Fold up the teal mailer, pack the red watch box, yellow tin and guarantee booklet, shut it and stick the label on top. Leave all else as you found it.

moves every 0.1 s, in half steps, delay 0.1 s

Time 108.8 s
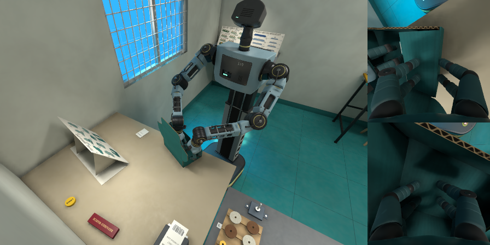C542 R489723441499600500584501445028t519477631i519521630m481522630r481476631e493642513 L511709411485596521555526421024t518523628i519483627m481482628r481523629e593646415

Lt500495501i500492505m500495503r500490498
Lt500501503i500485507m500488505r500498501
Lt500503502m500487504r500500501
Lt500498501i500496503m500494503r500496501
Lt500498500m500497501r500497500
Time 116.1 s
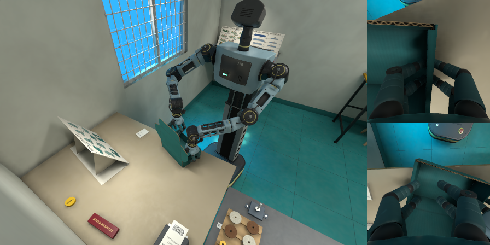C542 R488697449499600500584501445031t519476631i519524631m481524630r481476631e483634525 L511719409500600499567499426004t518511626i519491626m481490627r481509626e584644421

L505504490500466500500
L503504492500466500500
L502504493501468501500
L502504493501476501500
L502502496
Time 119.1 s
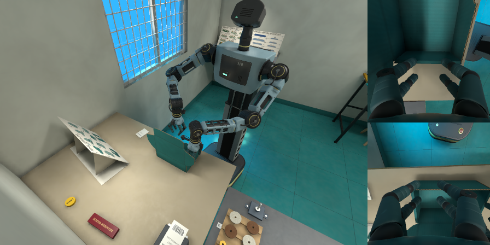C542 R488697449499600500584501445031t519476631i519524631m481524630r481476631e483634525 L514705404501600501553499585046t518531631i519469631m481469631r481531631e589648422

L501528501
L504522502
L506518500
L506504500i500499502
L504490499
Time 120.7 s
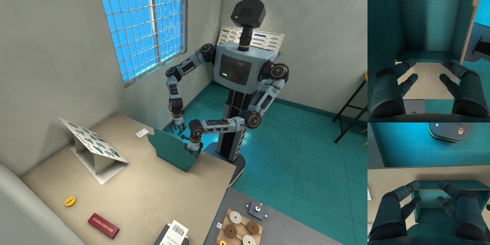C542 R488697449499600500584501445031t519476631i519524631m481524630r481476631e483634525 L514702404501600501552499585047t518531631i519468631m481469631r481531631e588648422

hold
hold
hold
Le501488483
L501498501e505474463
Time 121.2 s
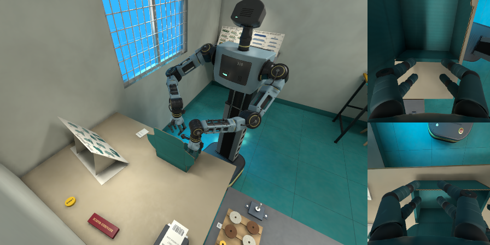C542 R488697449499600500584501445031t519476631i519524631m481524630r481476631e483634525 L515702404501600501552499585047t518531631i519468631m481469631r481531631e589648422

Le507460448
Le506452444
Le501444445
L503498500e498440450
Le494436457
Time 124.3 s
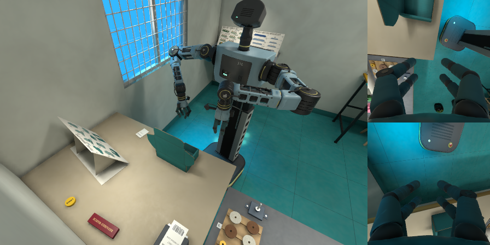C542 R500705499511597480579479442031t519476631i519524631m481524630r481476631e486616577 L546647403506600502542496591047t518531631i519468631m481469631r481531631e618595388

hold
hold
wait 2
R503500503
hold
hold
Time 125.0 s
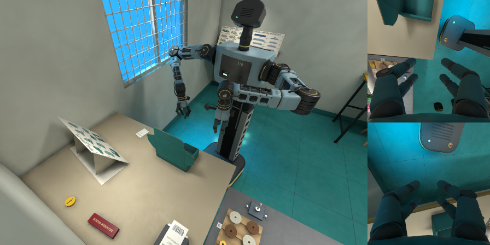C542 R499705499511597481579479442031t519476631i519524631m481524630r481476631e486616577 L546647403506600502542495591047t518531631i519468631m481469631r481531631e618595388

hold
hold
R501502499 L503502500
R501512499e499514499 L503512500e497512500
R503528500e499530499 L503528500e497528500
R501544501e499544499 L503544500e497544500
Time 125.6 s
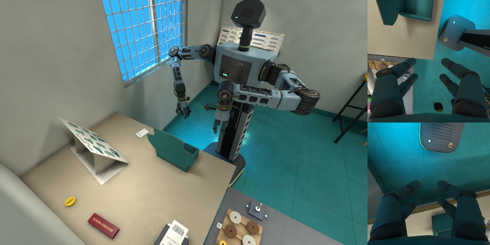C542 R500707499512597481579479442031t519476631i519524631m481524630r481476631e486616577 L546648403506600502542495591047t518531631i519468631m481469631r481531631e618596388

R501558501e500554497 L503558500e497554500
R501554501e500552497 L501554501e497550500
R503550500e499550499 L501550501e497546500
R503548500e499550499 L503548500e497548500
R503548500e500550500 L504548502e499550501
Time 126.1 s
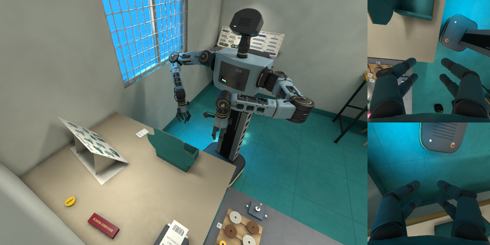C542 R500718500511597481579479442031t519476631i519524631m481524630r481476631e486627577 L546660403506600502542495591047t518531631i519468631m481469631r481531631e618606388

R501546501e500548500 L504546502e497550500
R501544501e500548500 L503544500e497546500
R501546501e500548500 L503546500e497548500
R503544500e500546500 L501544501e497546500
R501542499e499544499 L501542501e497544500
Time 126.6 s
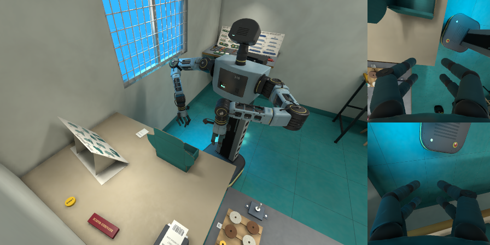C542 R499729500511597481579479442031t519476631i519524631m481524630r481476631e486637577 L546670403507600502542495591047t518531631i519468631m481469631r481531631e618617388

R503534500e499540501 L503534500e497540500
R501522501e500530503 L503522500e499532501
hold
hold
hold
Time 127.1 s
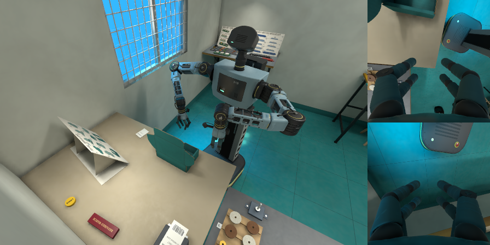C542 R499735500511597481579479442031t519476631i519524631m481524630r481476631e486645577 L546676403506600502542495591047t518531631i519468631m481469631r481531631e618625388

hold
R505502517496500498500 L506482483497500503500
R508502536493498498500 L512460465496500504500
R512502552490498498500 L518436446493500507500
R512502554490498498500 L523422436491500511500
R507500537 L523416428489500512500
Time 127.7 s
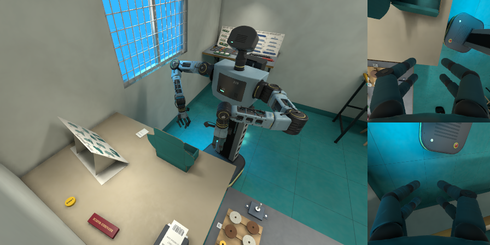C542 R500735504512597477579477444031t519476631i519524631m481524630r481476631e488640581 L547670397504600500542498591047t518531631i519468631m481469631r481531631e621623388

R503500519 L523416425491500511500
L520424433491500508500
L517438444493500507500
L513460467
hold
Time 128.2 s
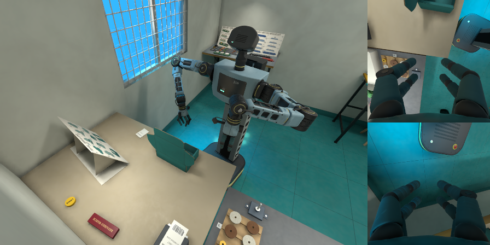C542 R501735509513596475579475445031t519476631i519524631m481524630r481476631e489636584 L551653382496600494542507591047t518531631i519468631m481469631r481531631e627618388

L503494497
hold
L501500501499500501500
hold
hold
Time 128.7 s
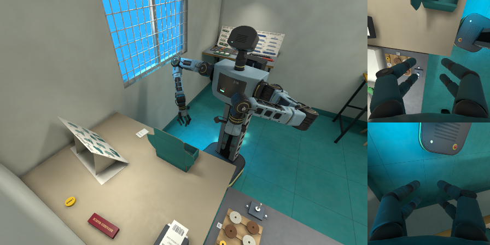C542 R501735509513596475579475445031t519476631i519524631m481524630r481476631e489636584 L552651380495600493541509591047t518531631i519468631m481469631r481531631e628618388

hold
hold
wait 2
B503499498
B509497494
B516494489
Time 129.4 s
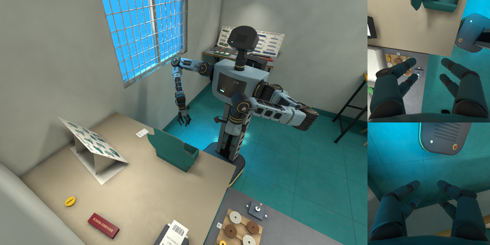C542 R501735509513596475579475445031t519476631i519524631m481524630r481476631e489636584 L552651380495600492542509590047t518531631i519468631m481469631r481531631e627618388

B522492484
B528490480
B533488476
B538485472
B543483469
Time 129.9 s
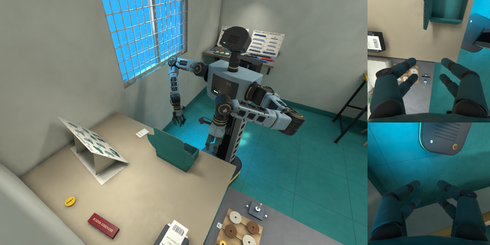C542 R488735509511596474575475439031t519476631i519524631m481524630r481476631e482636585 L531651377494600493547509588047t518531631i519468631m481469631r481531631e607618380

B548482466
B551481464
B554479461
B556478459
B558477458
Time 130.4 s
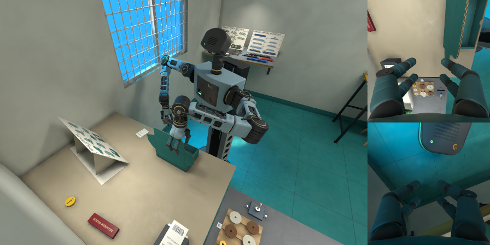C542 R463735513508596473567475430031t519476631i519524631m481524630r481476631e466636588 L487651376493600494559509581047t518531631i519468631m481469631r481531631e563618369

B559477458
B559477457
B559477457
B558477458
B556478460
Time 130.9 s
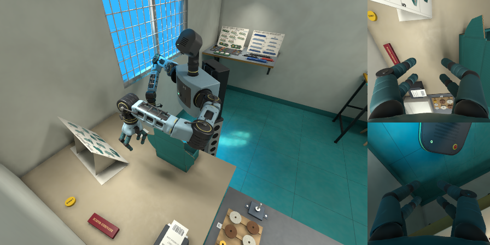C542 R433735522503596472554475420031t519476631i519524631m481524630r481476631e448636596 L435651383493600495571509570047t518531631i519468631m481469631r481531631e509618364

B554479461
L504498502 B551480463
B547482466
B543484469
B539485472
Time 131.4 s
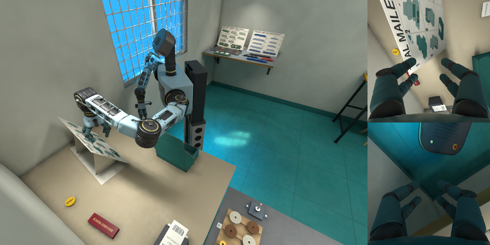C542 R407735534499596472542474413031t519476631i519524631m481524630r481476631e434636605 L389651396492600496580509559047t518531631i519468631m481469631r481531631e460618366

B534487476
B528490480
B522492484
B516494489
B509497493
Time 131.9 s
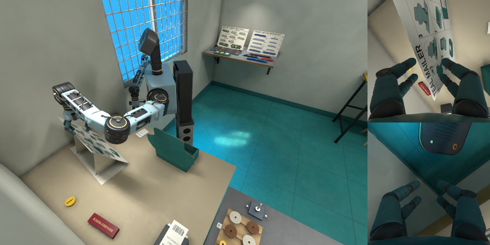C542 R393735543497596472535474410031t519476631i519524631m481524630r481476631e426636611 L363651407492600496585509552047t518531631i519468631m481469631r481531631e431618371

B503499497
hold
hold
hold
hold
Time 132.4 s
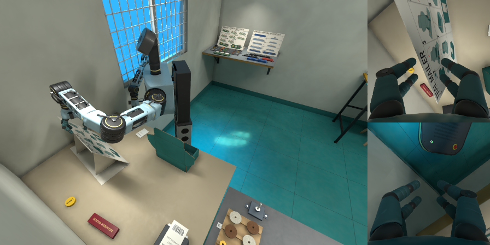C542 R392735544496596472533475409031t519476631i519524631m481524630r481476631e425636612 L360651409491600497586509551047t518531631i519468631m481469631r481531631e427618372

L489498469504488499500t500501500m500499500r500501500
L482494434509476498500t500502500i500499500m500498500r500502500
L474496400511466496500
L470500382511458496500t500502500i500498500m500497500r500503500
L467514375511452496500i500498500r500502500
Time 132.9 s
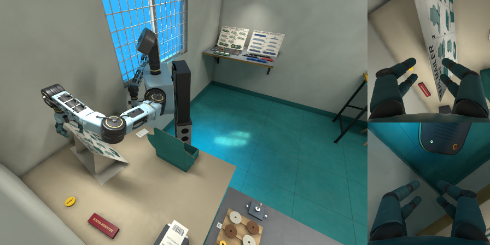C542 R392735544496596472533474409031t519476631i519524631m481524630r481476631e425636612 L356650400493600500579505561049t518533631i519468631m481468631r481532631e428619372

L471528376508448500500t500502500i500497500m500497500r500503500
L477550386503446503500r500502500
L485570394498444508500t500503500i500497500m500497500r500502500e517518488
L493588406495444511500t500502500m500498500
L499598416495446513500t500502500i500497500m500498500r500502500
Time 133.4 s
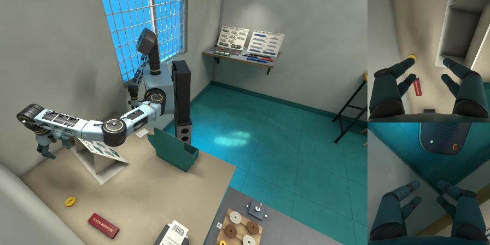C542 R392735544496596472533475409031t519476631i519524631m481524630r481476631e425636612 L350658374493600504550500586054t518535631i519465631m481465631r481535631e428622371

L501606424497448514500r500502500
L500610428501448515500t500502500i500498500m500497500r500503500
L502612431503450513500m500498500
L503614435506452512500t500503500i500498500m500497500r500503500
L501616441506458512500t500502500
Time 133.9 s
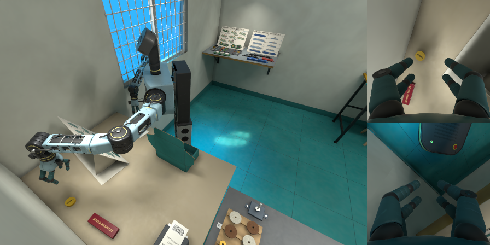C542 R392735544496596472533475409031t519476631i519524631m481524630r481476631e425636612 L349681357484599498512504599060t518538631i519462631m481462631r481538631e434630367

L501618449504464509500t500502500i500498500m500498500r500502500
L502610464503474507500e490534508
L503596478503482505500e488528509
L502562492
L502530498
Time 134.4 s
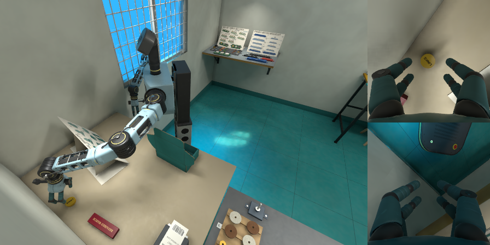C542 R392735544496596472533475409031t519476631i519524631m481524630r481476631e424636612 L348706346479598497487500599064t518540631i519460631m481460631r481540631e433638368

hold
hold
hold
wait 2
L500498502
hold
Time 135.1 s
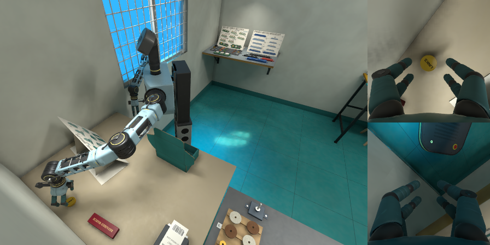C542 R392735544496596472533475409031t519476631i519524631m481524630r481476631e425636612 L348710346478598497485500599064t518540631i519460631m481460631r481540631e432639368

hold
hold
L502520500t500499500i500501500m500501500r500499500
L502540500t500495500i500507500m500507500r500493500
L504554501t500497500i500503500m500503500r500497500
L502552500t500496500i500506500m500506500r500494500
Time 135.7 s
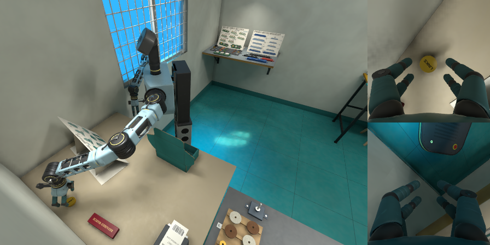C542 R392735544496596472533475409031t519476631i519524631m481524630r481476631e425636612 L348713346478598497485500599061t518539631i519462631m481462631r481538631e431640369

L504548499t500499500i500500501m500501500r500499500
L502540500i500499500
L502524500m500499500r500501500
Li500499500
L502502500m500499500r500501500
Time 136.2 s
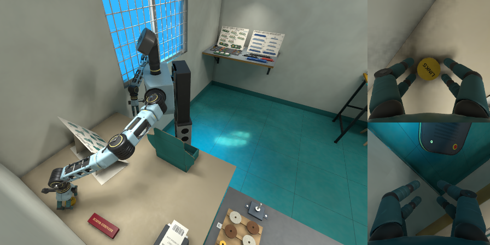C542 R392735544496596472533475409031t519476631i519524631m481524630r481476631e425636612 L348723346478598497485499599056t518536631i519464631m481465631r481535631e429645371

Lt500495500i500505500m500505500r500495500
hold
Lt500495500i500505500r500495500
Lt500495500i500505500m500505500r500495500
Lt500495500i500505500m500505500r500495500
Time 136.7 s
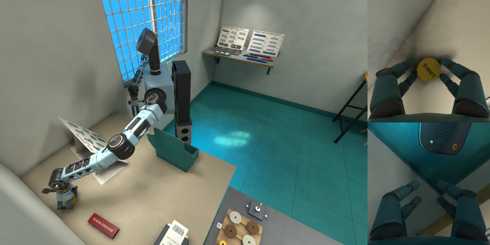C542 R392735544496596472533475409031t519476631i519524631m481524630r481476631e424636612 L348723346478598497485500599047t518531631i519468631m481467631r481532631e429645371

Lt500495500i500505500m500505500r500495500
Lt500495500i500505500m500505500r500495500
Lt500495500i500505500m500505500r500495500
Lt500495500i500505500m500505500r500495500
Lt500495500i500505500m500500499r500495500
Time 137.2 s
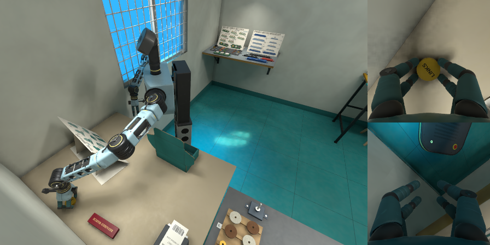C542 R392735544496596472533475409031t519476631i519524631m481524630r481476631e424636612 L348723346478598497485500599033t518524631i519475631m481471631r481526631e429645372

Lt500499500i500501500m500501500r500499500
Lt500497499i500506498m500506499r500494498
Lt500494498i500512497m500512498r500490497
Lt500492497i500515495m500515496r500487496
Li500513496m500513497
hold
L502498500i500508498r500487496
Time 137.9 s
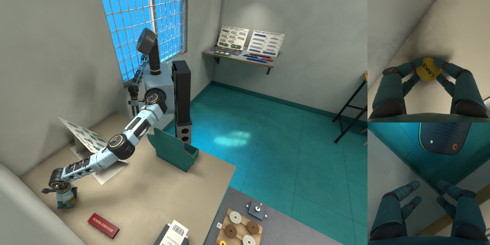C542 R392735544496596472533475409031t519476631i519524631m481524630r481476631e424636612 L348723346478597497485500599019t519517629i519482630m481475631r481523631e429645371

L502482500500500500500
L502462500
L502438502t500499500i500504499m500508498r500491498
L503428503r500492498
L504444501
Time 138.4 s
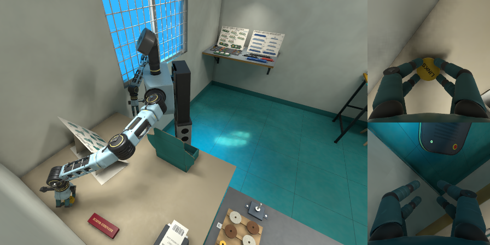C542 R392735544496596472533475409031t519476631i519524631m481524630r481476631e425636612 L348718346478597497485500599019t519517629i519482630m481475631r481523630e431643370

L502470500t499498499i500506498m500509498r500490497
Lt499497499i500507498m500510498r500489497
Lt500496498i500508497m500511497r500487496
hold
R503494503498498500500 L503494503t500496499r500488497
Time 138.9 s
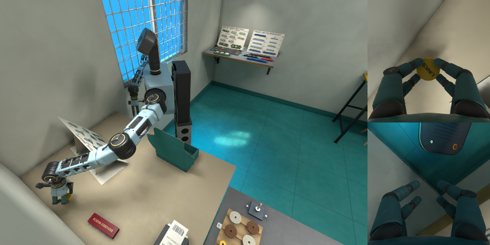C542 R392735544496596472533475409031t519476631i519524631m481524630r481476631e425636612 L348711346478597497485500599020t519517630i519482630m481475631r481523631e432640369

R510472510488492499500 L508476510
R516444520476484499500 L510454519500498502500
R523414534467486503500 L514430530500496502500
R526396541461492508500 L516416537502494502500e533466483
R523396542465500510500 L516416537e530466486
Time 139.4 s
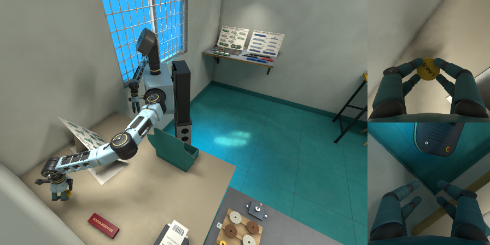C542 R394727547500592461539464415031t519476631i519524631m481524630r481476631e430625613 L349704348477597496484500599020t519517630i519482630m481475630r481523631e436638367

R519410535471504512500 L516430530502496500500
R512442519 L510456519
R505474507491502504500
R502492502496500501500 L499494504500500500500t500498500i500504499m500506499r500492498
L500498502
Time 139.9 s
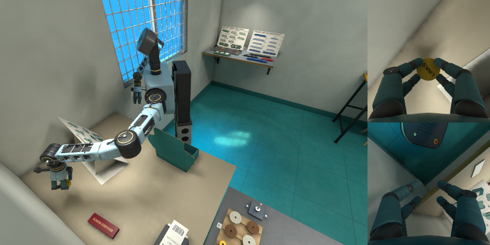C542 R398710553493583445542452423031t519476631i519524631m481524630r481476631e446608611 L352691354477597497481499598020t519517630i519482630m481475630r481523631e441633364

hold
hold
Li500505498
hold
L513512499
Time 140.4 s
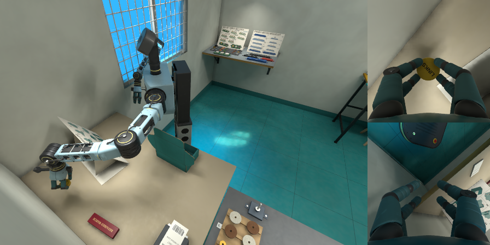C542 R398710553493583444542452423031t519476631i519524631m481524630r481476631e446609611 L352691354477597496482499598020t519517630i519481630m481475631r481523631e441632364

L532536495500502500500t499498499
L554560490
L566574489500504498500
L571578487500504498500t500498499
L571578487498504498500
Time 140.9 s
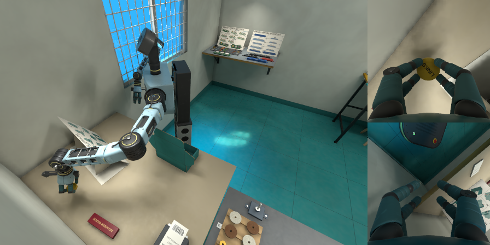C542 R398710553493583444542451423031t519476631i519524631m481524630r481476631e446609611 L359700353477597497483499598020t518517630i519481630m481475631r481523631e447634363

L560576489498504498500
L541576493
R502500500 L523568497
L510558500
L504540501t500499499i500502499m500504499r500496499
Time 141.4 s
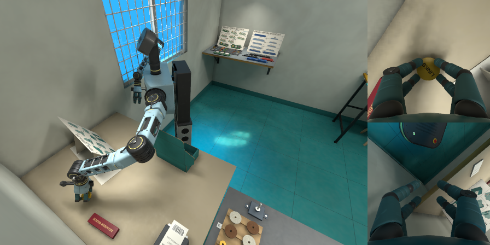C542 R398710553493583444542452423031t519476631i519524631m481524630r481476631e446609611 L370717350478598497485500599020t519517630i519481630m481475631r481523631e453637362

R502500500 Lt499500500i500499500m500499500r500499500
L502506500t500502500i500498500m500498500r500502500
Lt500505500i500496500m500496500r500504500
Lt500514501i500488501m500490500r500511500
Lt500516501i500484501m500488500r500512500
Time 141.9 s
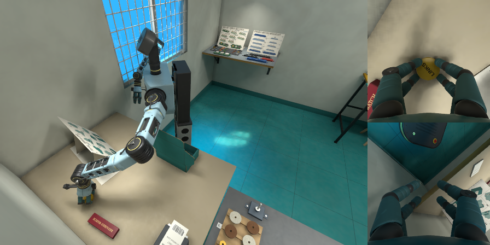C542 R398710553493583444542452423031t519476631i519524631m481524630r481476631e446609611 L371723350478598497485500599024t519519630i519480630m481472631r481525631e452639362

Lm500494500r500508500
Li500493500r500504500
hold
Lt500501500
L500500500501500494500
L498500500504500482500
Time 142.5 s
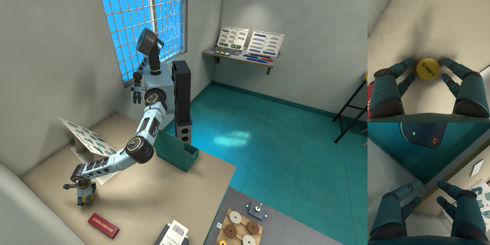C542 R398710553493583444542452423031t519476631i519524631m481524630r481476631e446609611 L371723350478598497485500599055t518535631i519465631m481464631r481536631e452639362

L498500500504500472500
L496500501506500466500e432506517
L496500501505500470500
L498498502502500482500
L502498500
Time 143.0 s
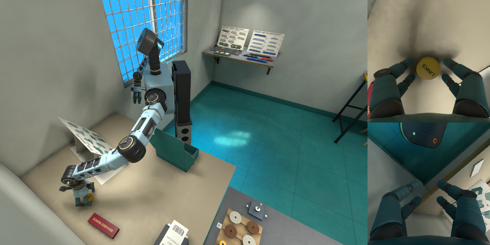C542 R398710553493583444542452423031t519476631i519524631m481524630r481476631e446609611 L370723350497600500485499599055t518535631i519464631m481464631r481536631e442640365

hold
hold
hold
L502504498
L505508497t500495500i500505500m500505500r500495500
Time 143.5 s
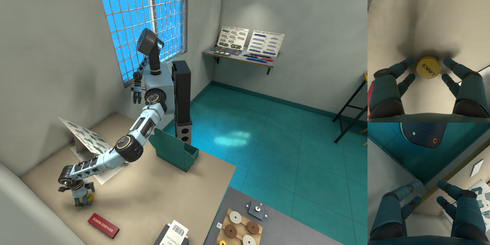C542 R398710553493583444542452423031t519476631i519524631m481524630r481476631e446609610 L370723350500600500485500599055t518535631i519464631m481464631r481536631e440640365

L507508497
Lt500495500i500505500m500505500r500495500
Lt500495500i500505500m500505500r500495500
Lt500496500i500505500m500505500r500495500
Lt500496500i500505500m500505500r500495500
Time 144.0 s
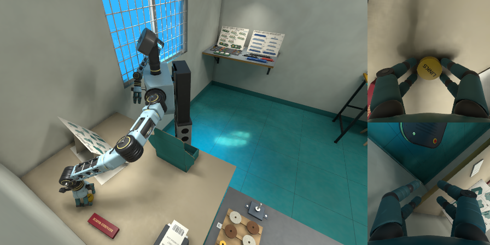C542 R398710553493583444542452423031t519476631i519524631m481524630r481476631e446609610 L371724350500600500485500599044t518529631i519470631m481469631r481531631e440641365

Lt500496500i500505500m500505500r500495500
Lt500496500i500505500m500505500r500495500
Lt500496500i500505500m500505500r500495500
Lt500501500i500499500m500505500r500495500
Lt500499499i500503499m500503499r500497499
Lt500495499i500508498m500507498r500492498
